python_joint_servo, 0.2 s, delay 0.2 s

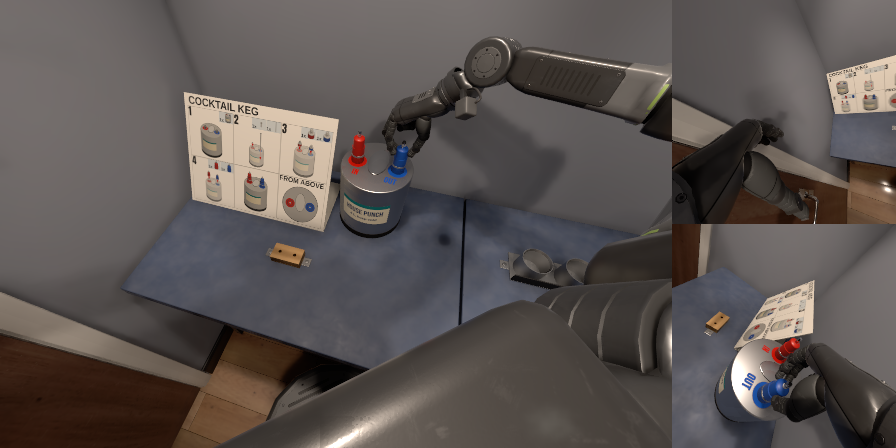R joints 111 77 -116 101 110 -49 -28, 451 -359 254, 0 0 -100, 73 69 1, 21, tips 14 27 125, 24 64 126, 6 64 125, -10 43 56, -22 41 51. L joints 9 127 29 99 122 -82 25, 343 352 612, 0 0 -100, -100 0 0, 96, tips 15 12 123, 21 -106 124, 4 -106 125, -13 -107 122, -28 -104 102. Torso joints 379. Base. Head -23 54. Camera 58 -30 661, 53 -23 -81, -40 -92 0
right.servo_j([1.933, 1.343, -2.031, 1.758, 1.920, -0.852, -0.488])
right.gripper.move(0.021)
right.move_thumb(0.014, 0.027, 0.125)
right.move_index(0.024, 0.064, 0.126)
right.move_middle(0.006, 0.064, 0.125)
right.move_ring(-0.010, 0.043, 0.056)
right.move_little(-0.022, 0.041, 0.051)
left.servo_j([0.164, 2.221, 0.504, 1.728, 2.122, -1.424, 0.429])
left.gripper.move(0.096)
left.move_thumb(0.015, 0.012, 0.123)
left.move_index(0.021, -0.106, 0.124)
left.move_middle(0.004, -0.106, 0.125)
left.move_ring(-0.013, -0.107, 0.122)
left.move_little(-0.028, -0.104, 0.102)
torso.move(0.379)
base.move(0.000, 0.000, 0.000)
head.move(-0.408, 0.950)

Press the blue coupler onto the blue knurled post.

right.servo_j([1.958, 1.348, -2.010, 1.761, 1.920, -0.898, -0.470])
right.gripper.move(0.038)
right.move_thumb(0.015, 0.018, 0.124)
right.move_index(0.024, 0.074, 0.125)
right.move_middle(0.006, 0.075, 0.125)
right.move_ring(-0.010, 0.043, 0.059)
right.move_little(-0.022, 0.041, 0.054)
